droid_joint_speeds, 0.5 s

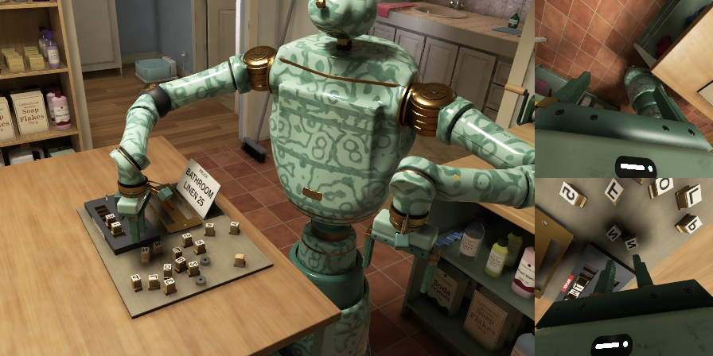R joints 73 46 -77 87 107 -103 -48, 516 -287 79, -1 0 -100, 86 51 -1, 32. L joints 77 70 -71 121 123 -116 89, 396 322 182, 0 0 -100, 0 -100 0, 110. Torso joints 347. Base. Camera 1166 506 799, -73 -47 -49, -56 83 4

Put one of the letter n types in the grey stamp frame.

[-0.04, -0.13, 0.00, -0.06, -0.07, 0.01, -0.21, 0.71, 0.00, 0.00, 0.00, 0.00, 0.00, 0.00, 0.00, 0.00, 0.000, 0.000, 0.000, 0.000]
